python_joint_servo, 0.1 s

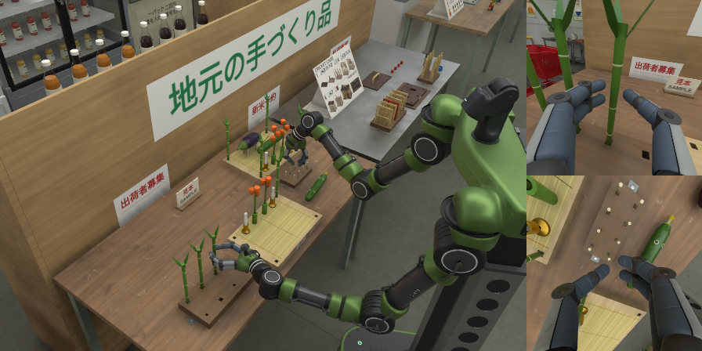R joints 39 28 93 22 -94 137, 539 -554 132, -9 -9 -99, -98 -16 11, 12, tips 0 -15 145, 12 14 146, -12 14 146. L joints -9 15 79 83 -42 10, 759 38 155, 98 -18 -5, -18 -98 0, 24, tips 0 21 146, 12 -20 147, -12 -20 146. Torso joints 593. Base. Camera 466 1050 1372, 10 -76 -64, -99 -16 3
right.servo_j([0.672, 0.481, 1.626, 0.390, -1.636, 2.397])
right.gripper.move(0.012)
right.move_thumb(0.000, -0.015, 0.145)
right.move_index(0.012, 0.014, 0.146)
right.move_middle(-0.012, 0.014, 0.146)
left.servo_j([-0.154, 0.254, 1.383, 1.444, -0.730, 0.172])
left.gripper.move(0.024)
left.move_thumb(0.000, 0.021, 0.146)
left.move_index(0.012, -0.020, 0.147)
left.move_middle(-0.012, -0.020, 0.146)
torso.move(0.593)
base.move(0.000, 0.000, 0.000)

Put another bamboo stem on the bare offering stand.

right.servo_j([0.672, 0.482, 1.624, 0.390, -1.636, 2.397])
right.move_index(0.012, 0.015, 0.147)
right.move_middle(-0.012, 0.015, 0.147)
left.servo_j([-0.154, 0.253, 1.385, 1.442, -0.729, 0.175])
left.gripper.move(0.017)
left.move_thumb(0.000, 0.015, 0.146)
left.move_index(0.012, -0.014, 0.147)
left.move_middle(-0.012, -0.015, 0.146)
